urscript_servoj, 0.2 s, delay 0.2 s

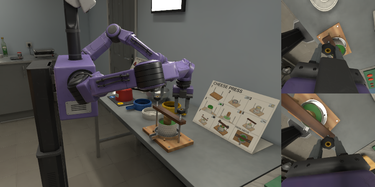R joints 116 45 64 96 -42 -99 -168, 528 -215 210, -1 0 -100, 90 -44 -1, 40. L joints 134 1 46 88 -16 -73 135, 484 -9 210, -1 0 -100, 87 -50 -1, 40. Torso joints 773. Base. Camera 43 -1067 620, 29 90 -32, 95 -30 1
servoj([2.0291, 0.7871, 1.1233, 1.6754, -0.7283, -1.7241, -2.9297]) # right
rq_move(147) # right
servoj([2.3374, 0.0187, 0.8038, 1.5409, -0.2792, -1.2807, 2.3581]) # left
rq_move(147) # left
set_torso([0.773])
set_base([0.000, 0.000, 0.0000])

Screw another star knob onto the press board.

servoj([2.0148, 0.7888, 1.1206, 1.6842, -0.7581, -1.7021, -2.9392]) # right
rq_move(174) # right
servoj([2.3234, 0.0092, 0.7940, 1.5366, -0.2878, -1.2618, 2.3591]) # left
rq_move(174) # left
set_base([0.000, 0.000, -0.0006])
